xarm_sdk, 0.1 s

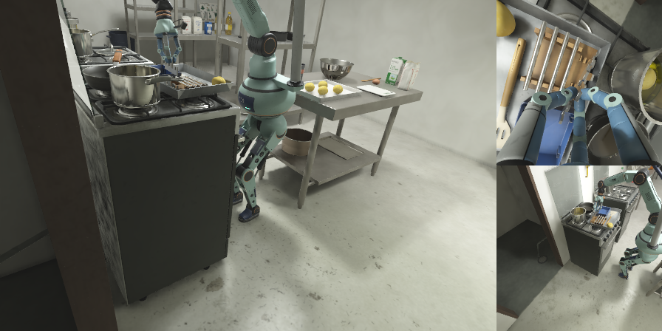R 536 106 1049, 2 35 -94, 100 -2 1, 2, tips 0 -12 147, 6 5 145, -7 5 145. Base. Camera 1078 1317 1314, -56 -67 -49, -80 60 10
arm.set_servo_cartesian([536.5, 105.7, 1048.8, 179.1, -20.4, 89.0])
arm.set_gripper_position(14)
arm.move_thumb(0.0, -11.6, 146.6)
arm.move_index(6.4, 4.6, 145.3)
arm.move_middle(-6.5, 4.7, 145.5)
base.move(0.0, 0.0, 0.0)

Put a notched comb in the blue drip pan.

arm.set_servo_cartesian([536.1, 70.1, 1050.8, 179.6, -20.2, 76.1])
arm.set_gripper_position(0)
arm.move_thumb(0.0, -2.1, 141.9)
arm.move_index(0.9, -2.3, 141.2)
arm.move_middle(-0.9, -2.6, 141.4)
